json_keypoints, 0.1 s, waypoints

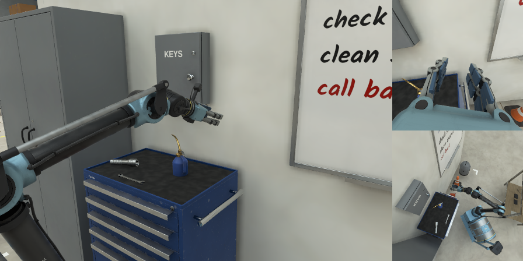R 708 391 353, 67 67 -32, 57 -74 -35, 55. Camera 483 -720 577, 14 96 -25, 99 -15 -1
{"arm": {"points": [627.4, 311.2, 392.1, 686.7, 419.0, 366.4, 729.2, 363.3, 340.0]}}

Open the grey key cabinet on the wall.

{"arm": {"points": [585.3, 403.6, 448.3, 633.3, 509.5, 400.6, 690.6, 468.5, 425.8]}}
